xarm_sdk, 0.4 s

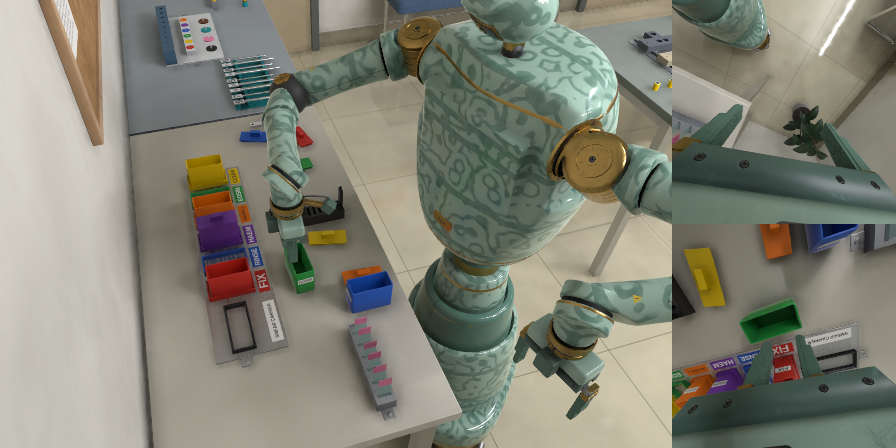R 466 -125 118, 1 0 -100, 30 95 1, 32. L 270 410 178, 1 -1 -100, 0 100 -1, 110. Base. Camera 823 631 1039, -37 -60 -71, -85 53 0
right.set_servo_cartesian([466.0, -125.1, 118.2, 179.7, 0.4, 162.2])
right.set_gripper_position(251)
left.set_servo_cartesian([269.8, 409.8, 177.8, -179.6, 0.3, -179.8])
left.set_gripper_position(850)
base.move(0.0, 0.0, 0.0)

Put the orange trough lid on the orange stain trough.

right.set_servo_cartesian([362.5, -73.8, 103.2, 179.8, -0.2, 160.6])
left.set_servo_cartesian([269.8, 409.7, 177.9, -179.6, 0.3, -179.8])
base.move(0.0, -0.1, 0.0)
